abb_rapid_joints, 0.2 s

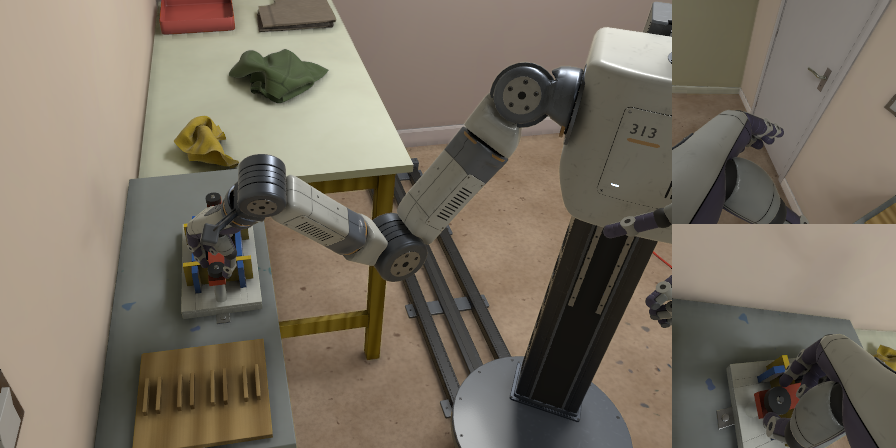R joints 25 25 36 101 -27 -111 39, 400 -636 100, 1 1 -100, -12 -99 -1, 18, tips 15 24 124, 15 71 125, 7 44 73, -10 41 66, -21 39 59. L joints 95 25 -70 138 45 -97 148, 434 -48 358, 36 -75 -56, -91 -42 -2, 96, tips 15 12 123, 21 -106 124, 4 -106 125, -13 -107 122, -28 -104 102. Torso joints 698. Base. Camera 1000 -169 811, -71 -29 -64, -39 92 1
T_ROB_R: MoveAbsJ [25.4,25.1,36.3,101.0,-27.4,-110.7,39.2], vmax, fine, tool0;
T_ROB_R: g_MoveTo 18.2;
T_ROB_R: Set_thumb [15.4,24.0,123.9];
T_ROB_R: Set_index [15.1,70.7,124.9];
T_ROB_R: Set_middle [6.7,43.7,73.4];
T_ROB_R: Set_ring [-9.9,40.6,65.5];
T_ROB_R: Set_little [-21.2,38.9,58.9];
T_ROB_L: MoveAbsJ [95.4,25.2,-69.9,137.8,45.1,-97.3,147.8], vmax, fine, tool0;
T_ROB_L: g_MoveTo 96.0;
T_ROB_L: Set_thumb [15.0,12.0,123.1];
T_ROB_L: Set_index [21.1,-105.6,124.2];
T_ROB_L: Set_middle [4.0,-106.2,125.3];
T_ROB_L: Set_ring [-12.6,-106.9,121.5];
T_ROB_L: Set_little [-28.2,-104.4,102.2];
Set_torso [697.5];
Set_base [0.0,0.0,0.0];

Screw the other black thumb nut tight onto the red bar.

T_ROB_R: MoveAbsJ [19.5,25.7,42.8,106.5,-9.2,-103.6,18.1], vmax, fine, tool0;
T_ROB_R: g_MoveTo 19.5;
T_ROB_R: Set_thumb [15.4,22.0,123.9];
T_ROB_R: Set_index [15.1,71.7,124.9];
T_ROB_R: Set_middle [5.7,43.7,74.5];
T_ROB_R: Set_ring [-9.9,40.6,66.3];
T_ROB_R: Set_little [-21.4,39.0,58.6];
T_ROB_L: MoveAbsJ [95.5,25.0,-70.0,137.8,45.0,-97.5,147.9], vmax, fine, tool0;
